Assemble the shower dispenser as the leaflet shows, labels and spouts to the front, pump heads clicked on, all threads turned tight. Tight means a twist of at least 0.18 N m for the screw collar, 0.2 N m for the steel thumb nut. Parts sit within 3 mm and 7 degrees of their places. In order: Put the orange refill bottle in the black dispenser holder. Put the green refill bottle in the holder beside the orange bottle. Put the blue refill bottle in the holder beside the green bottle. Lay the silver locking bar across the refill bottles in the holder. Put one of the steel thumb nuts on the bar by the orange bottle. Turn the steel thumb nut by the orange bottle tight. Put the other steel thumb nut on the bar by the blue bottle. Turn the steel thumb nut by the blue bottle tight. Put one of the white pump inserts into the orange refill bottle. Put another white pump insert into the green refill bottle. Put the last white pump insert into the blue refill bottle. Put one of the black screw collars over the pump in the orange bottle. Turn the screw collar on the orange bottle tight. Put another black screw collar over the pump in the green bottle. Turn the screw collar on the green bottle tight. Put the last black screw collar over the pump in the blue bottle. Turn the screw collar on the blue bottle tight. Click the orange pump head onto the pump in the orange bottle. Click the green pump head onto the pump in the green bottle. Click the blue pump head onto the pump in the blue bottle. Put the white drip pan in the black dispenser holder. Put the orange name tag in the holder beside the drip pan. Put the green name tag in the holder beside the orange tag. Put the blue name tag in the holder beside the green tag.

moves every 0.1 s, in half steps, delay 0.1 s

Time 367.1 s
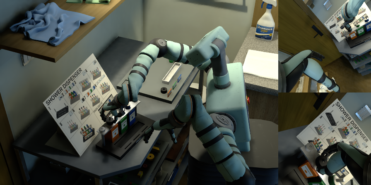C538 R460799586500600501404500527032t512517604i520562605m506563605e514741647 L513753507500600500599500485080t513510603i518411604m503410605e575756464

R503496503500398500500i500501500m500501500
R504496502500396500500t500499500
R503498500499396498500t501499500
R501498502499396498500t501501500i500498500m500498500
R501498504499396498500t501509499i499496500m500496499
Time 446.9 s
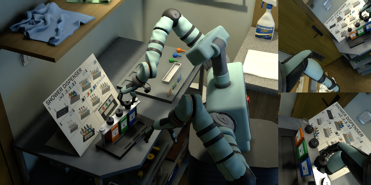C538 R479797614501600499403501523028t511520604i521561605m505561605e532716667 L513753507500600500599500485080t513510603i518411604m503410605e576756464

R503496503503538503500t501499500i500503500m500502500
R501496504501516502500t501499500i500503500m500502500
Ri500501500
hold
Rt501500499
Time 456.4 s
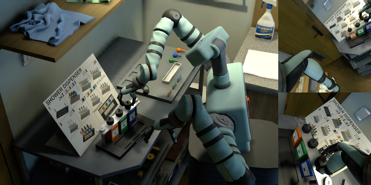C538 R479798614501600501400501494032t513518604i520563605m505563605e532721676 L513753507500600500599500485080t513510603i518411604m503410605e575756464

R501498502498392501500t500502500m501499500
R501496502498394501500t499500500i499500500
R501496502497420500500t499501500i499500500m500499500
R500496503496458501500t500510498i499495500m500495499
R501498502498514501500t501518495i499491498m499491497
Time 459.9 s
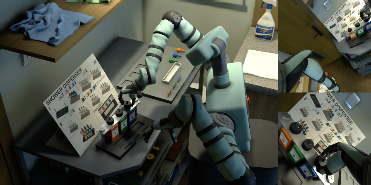C538 R479798614500600500410500543032t513518604i520563605m505562604e532715660 L513753507500600500599500485080t513510603i518411604m503410605e576756464

R501498502500454500500
R501498502499408498500
R501500504499394498500e495558620
R502498506498392501500t500501501i500498501m500499501
R503498503498392501500t500505499i499498500m500499500
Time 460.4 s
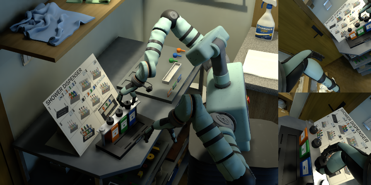C538 R479798614501600501405501470032t513518604i520562605m505562605e531726683 L513752508500600500599500485080t513510603i518411604m503410605e576756464

R501498502497398500500t501517496i499492499m500493498
R500496500497428500500t502526491i498487497m500488496
R498496501498466501500t501522493i499489498m500489497
R500496500498522501500t500520494i499491498m500491498
R500496500500570500500t499517495i499493498m499493498
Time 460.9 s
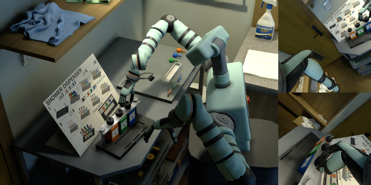C538 R479798614500600501426501432026t514521604i520559605m506560605e530734692 L513752508500600500599500485080t513510603i518411604m503410605e576756464

R502496499500592500500t499513497i499496499m499495499
R500496500498598501500t500509498i500498499m500497499e501434416
R501496502500598503500t500507499i500499500
R501496502501598502500t501505499m500498500
R501496502501598502500t500502500i500499500m499499500
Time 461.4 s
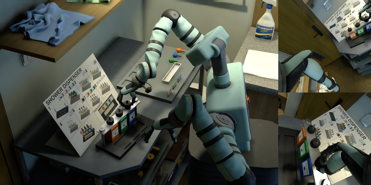C538 R479798614500600500401501516028t512520605i520560605m506561605e531718669 L513753507500600500599500485080t513510603i518411604m503410605e575756464

R501496502503594500500t500501500i499500500m499500500
R503496500503568500500t500499500i500501500m500501500
R504498502500532500500i500502500m500502500
R503498503500478500500t501498500i500503500m500502500
R503498503500428500500t501497500i500503500m500503500
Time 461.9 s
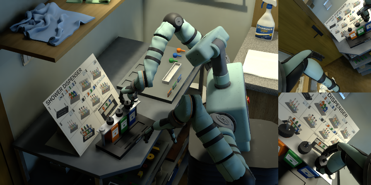C538 R478798614500600501416500554032t512518605i520562605m505563605e532714655 L513753507500600500599500485080t513510603i518411604m503410605e575756464

R505498503499406498500i500501500m500501500
R504498502499402498500
R503498500500402500500t500499500e497554606
R503498500498402501500t500503500i500498500m500498500
R503496503497402500500i500499500
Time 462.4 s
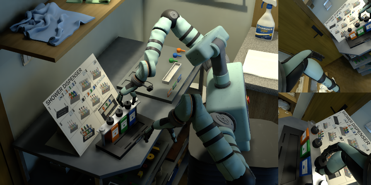C538 R479798613500600501406501467035t513516605i520562605m505564605e531726684 L513753507500600500599500485080t513510603i518411604m503410605e576756464

R501496504499406498500t501514497i499495499m500494498
R500496503497432500500t500502500i500497500m500496500
R501498502496468501500t500509498i500496499m500496499
R500498500498522501500t500515496i499493499m500494498
R502498499500570500500t500517495m500494498
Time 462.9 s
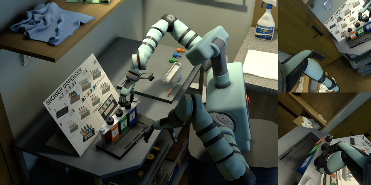C538 R479798614500600501426500432027t514520604i520559605m505560605e531734692 L513752508500600500599500485080t513510603i518411604m503410605e576756464

R502496499500592500500t500516496i499494499
R502496499500598500500t500513497e500434415
R500496500500598500500t501512497i500495499
R501498502501598502500t501509498i500496499m500496499
R501496502501598502500t501504500i500499500m500498500
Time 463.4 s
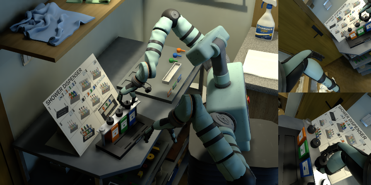C538 R479798614501600500401501516027t512520604i520559605m505560605e531717669 L513753507500600500599500485080t513510603i518411604m503410605e576756464

R501496502501594502500t501500500i499501500m500501500
R503496500503568500500t500499500i499502500m500501500
R504498502503532500500t500499500i500502500m500502500
R503498503500478500500t500498500i500503500m500502500
R503498503500430500500i500502500m500502500
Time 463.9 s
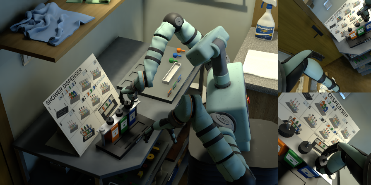C538 R478798613500600500416500554032t512518605i520562605m505563605e532714655 L513753507500600500599500485080t513510603i518411604m503410605e575756464

R504498505500408500500m500501500
R504498502500402500500e495542613
R503498500499400498500
R503498500499400498500t501503500i500499500m500498500
R503496503497402500500m500499500
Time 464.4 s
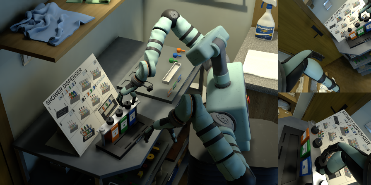C538 R479798614501600501406501466033t512517604i520563605m505563605e531726683 L513753507500600500599500485080t513510603i518411604m503410605e576756464

R503496503497406500500t501512498i500495500m500495499
R500496503497432503500t499500500i500497500m500497500
R498496501497468503500t500507498m500497499
R500498500499522498500t500514496i500495499m500494498
R503498500499570498500t500517496e509440454
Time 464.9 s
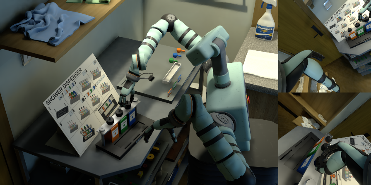C538 R479798614500600501430501428028t514519604i520560605m505560605e530736693 L513752507500600500599500485080t513510603i518411604m503410605e576756464

R502496499500592500500i499494498m500494498
R500496500501598502500t500514497i499494499m500494499
R500496500501598502500t501512497i499495499
R501496502501598502500t501510498i499497500m500495499
R501496502501598502500t501504499i500499499m500498499
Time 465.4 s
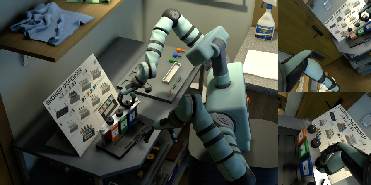C538 R479798614501600500401501516027t513521604i520560605m506561605e532717668 L513753507500600500599500485080t513510603i518411604m503410605e576756464

R501496502501594502500t500499500i500500499m500500499
R501496502501568502500i500501500m500501500
R503496500501536502500t500499500i500502500m500502500
R504496502500514500500t500498500i500503500m500503500
Ri500501500
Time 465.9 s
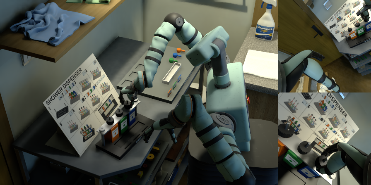C538 R479798614500600500423500563032t512518604i520562605m506563605e533713650 L513753507500600500599500485080t513510603i518411604m503410605e575756464

Rm500501500
R503498500m500499500
hold
Rt500498500i500501500
R503498503500496500500m499500500
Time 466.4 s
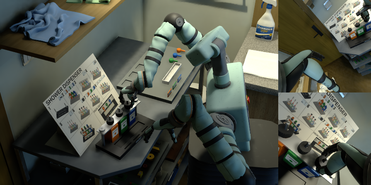C538 R479798613500600500423500563033t512517604i520562605m506563605e533713650 L513753507500600500599500485080t513510603i518411604m503410605e576756464

R503498503500464500500
R503498503500424500500t501499500i500501500m500501500
R504498505500406500500
R504498505499404498500e495542613
R503498503499402498500
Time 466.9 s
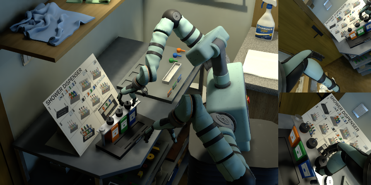C538 R479798614501600501400501503036t513515604i520564605m506564605e532718672 L513752508500600500599500485080t513510603i518411604m503410605e575756464

R503498500497402500500t500502500i500499500m500499500
R503498503497402500500t500505500i500496500m500496500
R501498504497406500500
R500496503497432503500t500502500i500500501m499500500
R501496502498468501500t500510498i499496500m499496499e497520515
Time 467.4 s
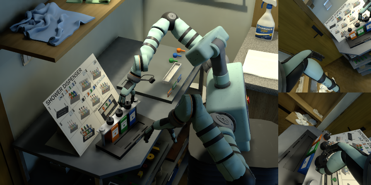C538 R479798614500600501431500428030t513518604i520561605m505561605e531734692 L513753507500600500599500485080t513510603i518411604m503410605e575756464

R503498500499522498500t501519495i499491499m500492498
R504498499499570498500t502521493i499490497m500491497
R504498499500592500500t502519495i499489498m500491498
R502496499501596502500t502515496i499491498m500492498
R500496500501596502500t502513497i499492499m500493499
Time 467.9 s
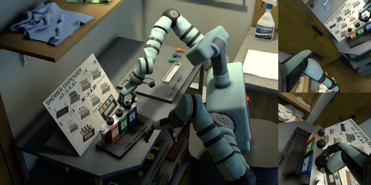C538 R479798614501600500403501478026t512521604i521560605m505559605e532722679 L513753507500600500599500485080t513510603i518411604m503410605e576756464

R501498502501596502500t502510498i499495499m500496499
R501496502501596502500t501504499i499498499m500498499
R501496502501594502500t500501500i500501500m500501500e497480396
R503496500501568502500t500499500i500502500m500501500
R503496500501532502500i500502500m500502500e495502465
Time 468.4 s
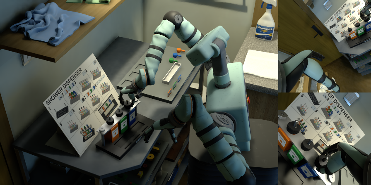C538 R479798614500600500417500556030t511519604i521561605m506561605e533713654 L513753507500600500599500485080t513510603i518411604m503410605e576756464

R503498503501478502500t501499500i500503500m500502500
R503498503500430500500t501498500m500503500
R503498503500410500500m500502500
R503498503500404500500m499500500
R503498503499402498500m500499500
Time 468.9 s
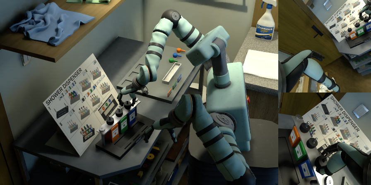C538 R479798614500600501400500502034t512517604i520564605m505564605e531720674 L513752508500600500599500485080t513510603i518411604m503410605e576756464

R503498500499404498500t501502500i499498500m500498500
R501498502500404500500t501503500i499499500m500499500
R503496503497408500500t501513498i499494499m500495499
R503496503496434501500t502523494i499489498m500490497
R500496503496468501500t502524492i499488497m500488496
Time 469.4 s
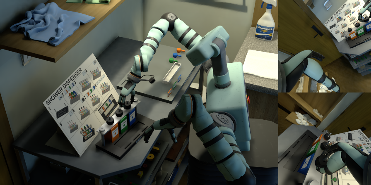C538 R479798614500600501430501428027t513521604i520561605m505561605e530735693 L513753507500600500599500485080t513510603i518411604m503410605e576756464

R500496500499520498500t501517495i499492498m500492497
R502498499500570500500t500513496i499493499m500493498
R503496497501592502500t500511497i499495499m500495499
R502496499500596500500t500509497i499496499m500496499e499436418
R500498500500596500500t500508498i500497500m500496499
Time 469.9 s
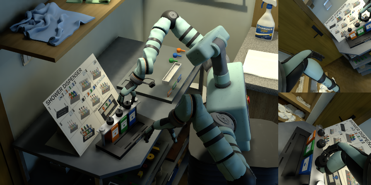C538 R479799614501600500403501478027t512521604i520560605m505561605e531724681 L513753507500600500599500485080t513510603i518411604m503410605e576756464

R501496502501596502500t501506499i500498500m500497499
R501496502503596503500t501503500i500499500m500499500
R501496502503592503500t501500500i500501500m500501500
R501496502501568502500i500502500m500502500
R504496502501536502500t500499500i500502500m500502500
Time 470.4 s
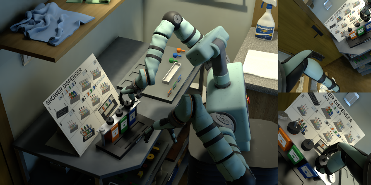C538 R479799614500600500417500556030t512519604i520561605m505562605e532714655 L513753507500600500599500485080t513510603i518411604m503410605e575756464

R504496502502514499500t501499500i500503500m500503500
R503498503502504499500t501498500m500501500
Ri500501500
Rt500499500i500499500
hold
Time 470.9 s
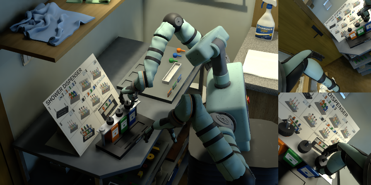C538 R479798614500600501421500561034t513517604i520564605m505564605e532714652 L513753507500600500599500485080t513510603i518411604m503410605e575756464

hold
R501498502500460500500
R501498502500420500500t500499500
R504496505497406500500t500498500i500501500
R504496505497404500500
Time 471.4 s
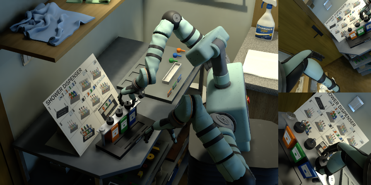C538 R479798614501600501402500518035t513516604i520563605m505564605e531718668 L513753507500600500599500485080t513510603i518411604m503410605e575756464

R503498503497404500500e500552604
R501496502500404500500t500503500i500497500m500498500
R503496500500404500500t500504500i500498500m500499500
R501496502497408500500t501515497i499493499m500494498
R500496503496436501500t500502500i500497500m500497500
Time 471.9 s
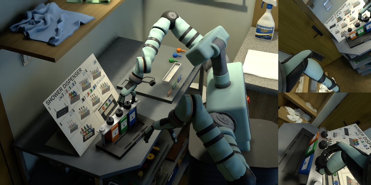C538 R479798614501600502425501434029t513520604i520561605m505562605e531733691 L513753507500600500599500485080t513510603i518411604m503410605e576756464

Rt500508498i499495499m500495499
R501498502500526500500t500516496i499492498m500492498
R503498500500572500500t500520494i499491498m500492497
R503496500500592500500t501518495m499491497
R501496502500596500500t501516496m499492498
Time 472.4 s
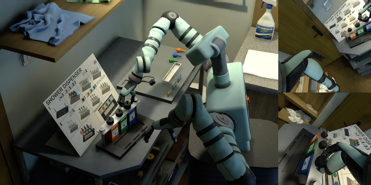C538 R479799614501600500407501462026t512521604i520559605m505561605e531726685 L513753507500600500599500485080t513510603i518411604m503410605e576756464

R501496502500596503500t502513497i499493499
R501496502501596502500t501510498i499496499m500495499e501448388
R501496502501596502500t500504500i500499500m500499500
R501496502501590502500t499500500i500501500m500501500
R503496500501562502500t500499500i500501500m500502500
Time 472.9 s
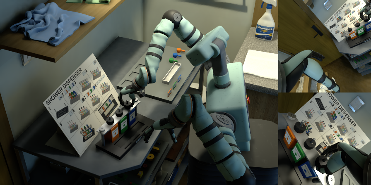C538 R479799614500600499413501549028t512519605i521559605m505561605e532714657 L513753507500600500599500485080t513510603i518411604m503410605e575756464

R504498502503526500500i500502500m500502500
R504498505502472499500t501498500i500503500m500503500
R503496503500426500500m500502500
R503498503500408500500m500500499
R503498503499404498500
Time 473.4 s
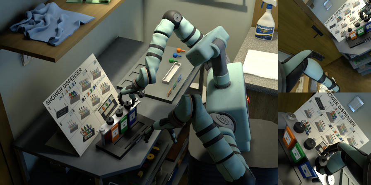C538 R479798614500600501402500518034t512517604i521563605m505564605e532717667 L513752507500600500599500485080t513510603i518411604m503410605e575756464

R501498502497404500500m500499500
R503498500498404501500t501503500i499497500m501499501e500558591
R504498502498402501500i499496500m501497501
R503496503497408500500t501501500i499500500m501500500
R500496503497436500500t500508498i500497499m500497499
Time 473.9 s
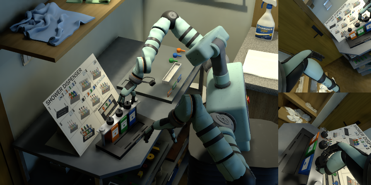C538 R479799614500600501425501434030t513518605i520560605m506562605e531732691 L513753507500600500599500485080t513510603i518411604m503410605e576756464

R500496503t501515496i500494499m499494498
R501496502498526501500t501519495i499491499m499492498
R502496499500572500500
R502496499500592500500t500516496i499492498
R500496500500596503500t500513497i499494499
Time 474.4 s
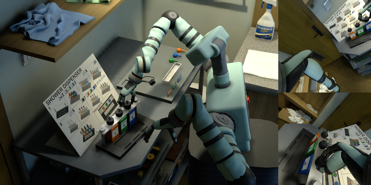C538 R479799614501600501411501454026t514521604i520559605m505561605e531729688 L513752507500600500599500485080t513510603i518411604m503410605e576756464

R500496500500596503500t500510498i500495499m500496499
R501496502501596502500t500507498i500497499m500497499e502448389
R501498502501596502500t500503500i500499500m500499500
R501496502501590502500t501500500i500501500m500501500
R503496503501562502500t501500500i500502500m500501500
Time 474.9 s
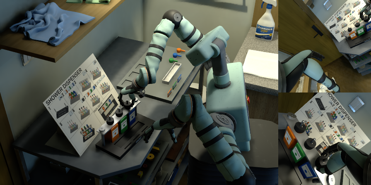C538 R478799614500600500413500549029t512519605i520559605m505561605e533714656 L513753507500600500599500485080t513510603i518411604m503410605e575756464

R504496502502532499500t501499500i500502500m500502500
R504498502502512499500t501498500i500503500m500502500
R503498503500504500500t500498500m500503500
Rm500501500
Rm500499500
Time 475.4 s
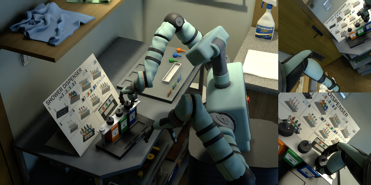C538 R479799614500600500421500561034t513517605i520563605m505564605e533713651 L513753507500600500599500485080t513510603i518411604m503410605e575756464

hold
hold
R503498503500458500500t500499500i500501500
R504498502500418500500t500498500m500501500
R505498503500406500500
R503498503497404500500
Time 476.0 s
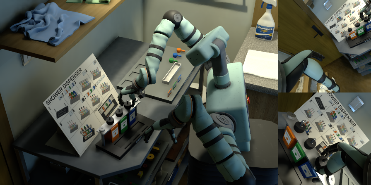C538 R479799614500600501402500518036t513515605i520564605m505564605e532716667 L513753507500600500599500485080t513510603i518411604m503410605e575756464

R503498503497404500500e498552608
R503496503499404498500t500503500i500497500m500497500
R503496500499404498500t500504500i499498500m500499500
R501496502497410500500t501515497i499493499m500493498
R500496503496436501500t500502500i500497500m500497500
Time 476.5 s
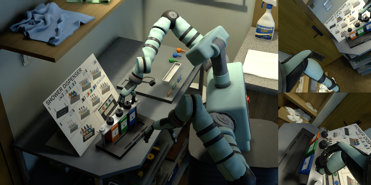C538 R479799614501600502424502435029t513520604i520561605m505562605e531731690 L513753507500600500599500485080t513510603i518411604m503410605e576756464

R500496503497472503500t500508498i500495499m500496499
R501498502498524501500t500515496i499492498m500493498
R503498500500566500500t500518495i499492498m500493498
R503496500500584500500t500516496m500493498
R501496502498588501500t501514497
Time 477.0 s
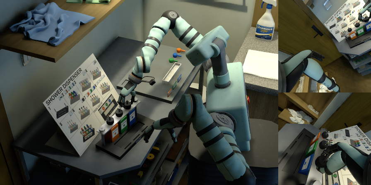C538 R479799614501600501409501459026t512521604i520559605m506560605e532725684 L513753507500600500599500485080t513510603i518411604m503410605e576756464

R501496502498588501500t501512497i499494499e500446409
R501496502501588502500t501509498i499496499m500495499
R501496502503588500500t500503500i500499500m500498500
R501496502501584502500t499500500i500501500m500501500e498478403
R503496503501560502500t500499500i500501500m500501500e494496440
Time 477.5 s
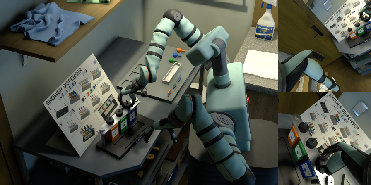C538 R479799614501600500405500532028t512519604i520560605m506561605e533715664 L513753507500600500599500485080t513510603i518411604m503410605e576756464

Rt500499500i500502500m500502500
R503498503500474500500t501498500i500503500m500502500
R504498502500434500500m500502500
R504498502500416500500i500501500m500501500
R503498503499410498500
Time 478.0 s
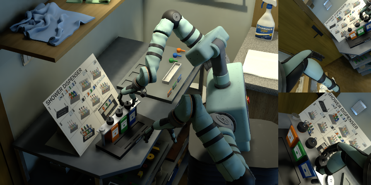C538 R479799614500600501401500511034t512517604i520563605m506564605e531718670 L513753507500600500599500485080t513510603i518411604m503410605e575756464

R503498503499410498500t500498500
R501498502498410501500t500503500i500498500m499497500
R503498500498410501500t501504500i500499500m499498500
R503496503497416500500t501514497i499494499m499494498
R500496503497440500500t500501500i500499500m500499500
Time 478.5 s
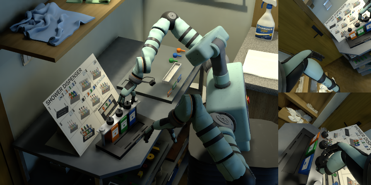C538 R479799614500600501425501434028t513520604i520561605m505562605e531733691 L513753507500600500599500485080t513510603i518411604m503410605e576756464

Rt500507499i499496500m500496499
R501496502498524501500t500515496i499493499m500492498
R503498500498566501500t500518495
R503498500500584500500t500516496i499493499m500492498
R501496502500588500500t500513497i499494499m500493499
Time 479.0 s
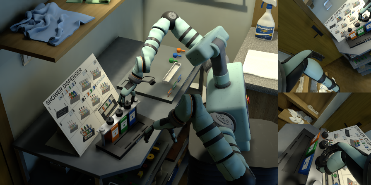C538 R479799614500600500413501451026t513521604i520560605m505561605e531730689 L513752507500600500599500485080t513510603i518411604m503410605e576756464

R500496500501588502500t500510498i500495499m500494499
R501498502501588502500t501507498i500497499m500496499e498448400
R503498503501588502500t502503500i500499500m500498500
R503496503500584503500t503500500i499501500m500501500
R503496500498560501500t503499500i499501500m500502500
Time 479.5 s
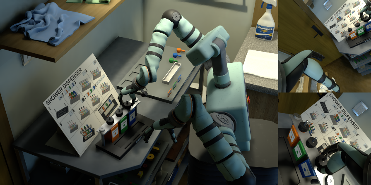C538 R479799614500600500408500538028t509520604i521560605m506560606e532715661 L513753507500600500599500485080t513510603i518411604m503410605e576756464

R502496499500532500500t503499500i499502500m500503500
Rt503499500i500502500m500503500
R503498500500504500500t502498500i500503500m500503500
Ri500502500m500501500
hold
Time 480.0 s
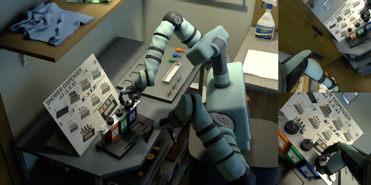C538 R479799614500600500415500552035t513517604i520564605m506564606e532714655 L513753507500600500599500485080t513510603i518411604m503410605e576756464

Rt500499500
Rt500498500
R503498503500494500500
R503498503500464500500
R501496502500432500500
R501498504500420500500
